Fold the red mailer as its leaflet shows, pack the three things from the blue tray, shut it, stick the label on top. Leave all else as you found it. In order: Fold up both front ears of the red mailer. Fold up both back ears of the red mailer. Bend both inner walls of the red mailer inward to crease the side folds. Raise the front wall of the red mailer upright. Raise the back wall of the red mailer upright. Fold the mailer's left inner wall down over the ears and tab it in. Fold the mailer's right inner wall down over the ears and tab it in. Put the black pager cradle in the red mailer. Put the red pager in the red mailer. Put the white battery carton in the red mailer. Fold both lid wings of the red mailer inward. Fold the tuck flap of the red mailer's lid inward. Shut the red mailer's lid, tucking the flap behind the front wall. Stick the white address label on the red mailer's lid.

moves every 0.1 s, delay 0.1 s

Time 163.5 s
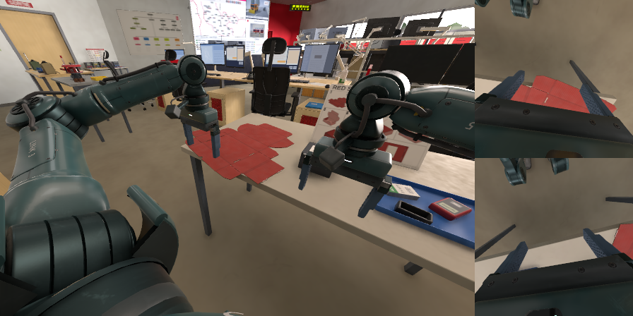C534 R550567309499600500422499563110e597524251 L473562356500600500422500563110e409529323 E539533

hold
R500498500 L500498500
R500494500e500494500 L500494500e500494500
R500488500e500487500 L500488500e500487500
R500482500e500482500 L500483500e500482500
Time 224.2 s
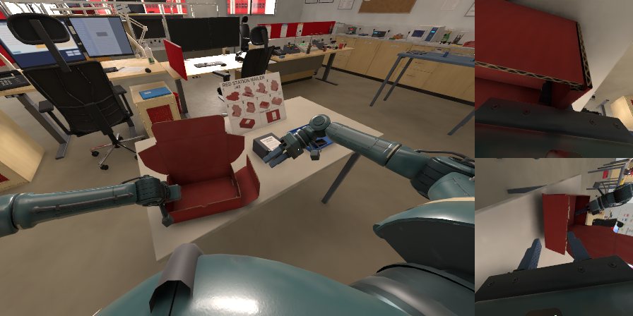C543 R527605353422559479449421466052e607564300 L435633335488588547403500474009e387554268 E484543

R487527497488507506500
R478528495491505507500e487519502
R470526493495503508500e484520503
R468514492498501506500
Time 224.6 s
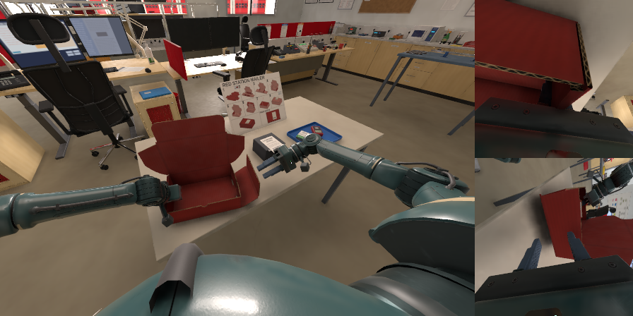C543 R521617351415547478455412487052e602572300 L435632335488588547403500474009e387554268 E484543

R470500492
R472495493500500498500
R473494494501500495500
R476495494502500491500
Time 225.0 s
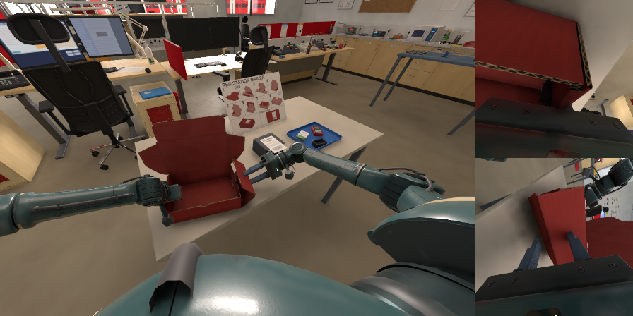C543 R507619348412543478459410490053e598576301 L435632335487588546403499474009e388554268 E484543

R479496495503500487500
R484499497506500485500
R488500498508500485500e496482513
R493502500509501485500
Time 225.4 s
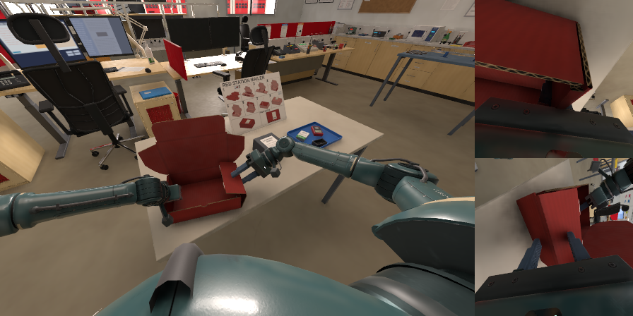C543 R498618346421559481443419485053e595572306 L435632335488588546403500474009e387554268 E484543

R496503501511501485500
R497503501512502486500
R497503502512502486500
R497504502512502486500
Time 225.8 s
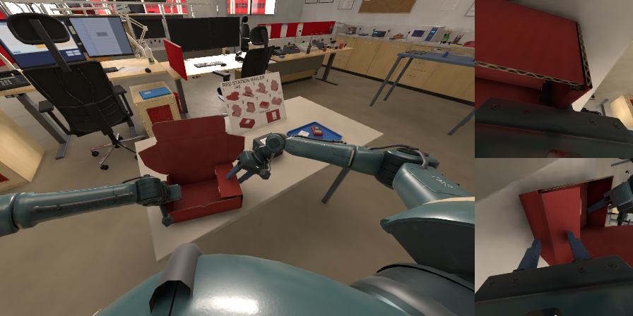C543 R495618346436577494427437474053e594565310 L435632335487588546403499474009e388554268 E484543

R497505502512503486500
R498505503512504486500
R498505504512504486500
R498505504512504487500
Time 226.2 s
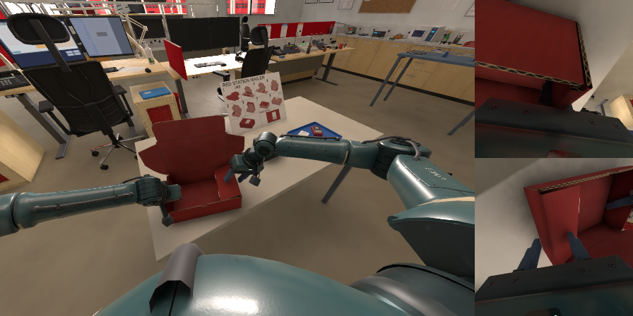C543 R494620346452587509416456469053e590561314 L435632335487588546403499474009e388554268 E484543

R498506504512505487500
R498507505513505487500
R499509505513506488500
R500512505513506490500e479504506
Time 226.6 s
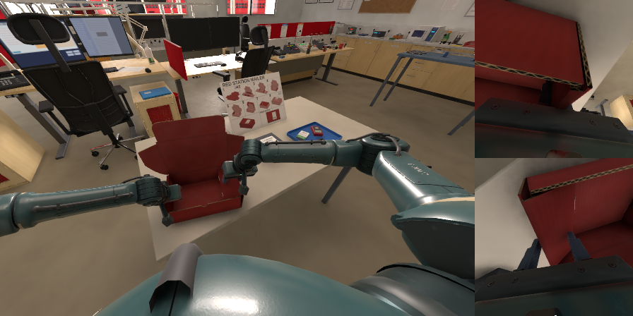C543 R493622348473591531406483469053e582562318 L435632335487588546403499474009e388554269 E484543

R502516505511505491500
R504516505507503494500
R504513502504502497500
R503508501
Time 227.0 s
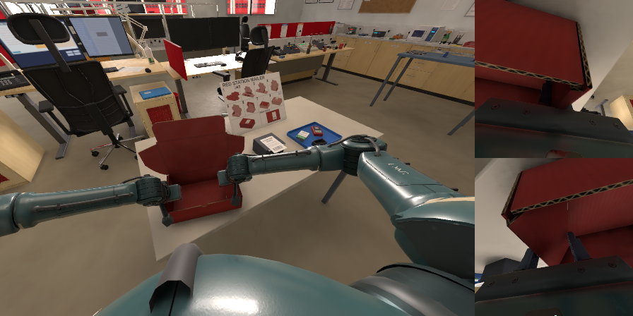C543 R494627350487587547403499475053e575564319 L435633335487588546403499474009e388554268 E484543

L499503501503501500500
hold
R500501500
R501501500500500500460
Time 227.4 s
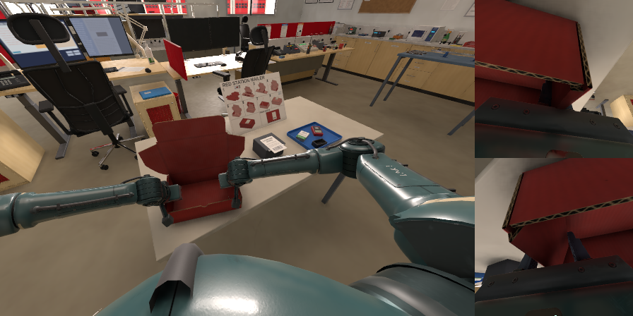C543 R494629350488586549403500476053e575565319 L435632335487588546403499474009e388554268 E484543

R506501502500500500460
R511502504500500500461 L498503500
R510501504
hold
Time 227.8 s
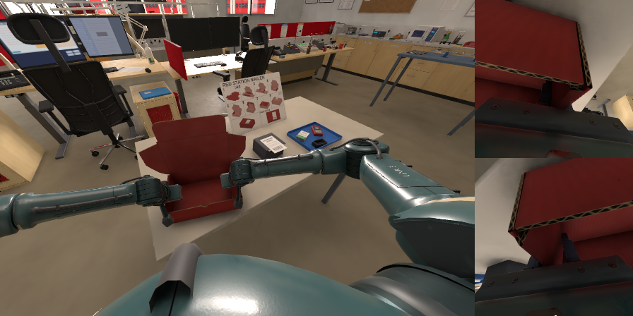C543 R496630350486587548403499475026e577565318 L436632336488587548403501476009e388554268 E484543

hold
hold
hold
hold
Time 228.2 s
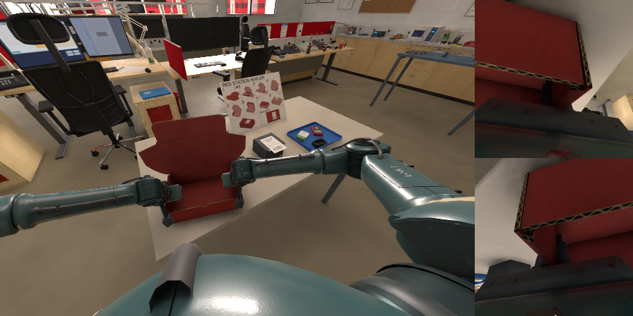C543 R497630350487587548403499475011e577565318 L436632336489587548403501475009e387555268 E484543

R502503501
R501507501500500499500
R501509501
R502509501501501498500
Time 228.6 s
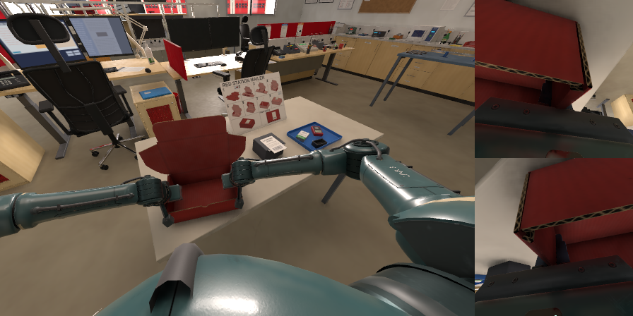C543 R497631350487587548403499475010e577566318 L436632335487587547403499475009e388555268 E484543

R502510501
R502513501501501498500
R502515501501502497500
R503518500
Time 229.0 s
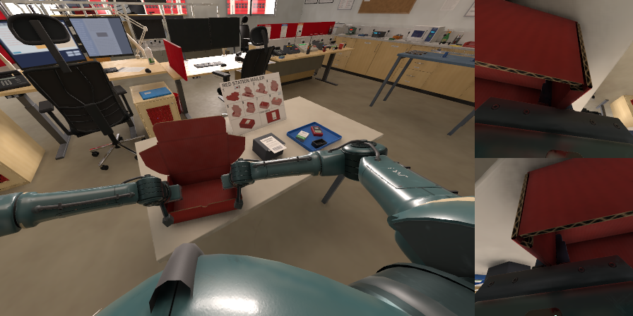C543 R496632351488587549403500476010e576566318 L436633336487588546403499474009e388555269 E484543

hold
hold
hold
hold
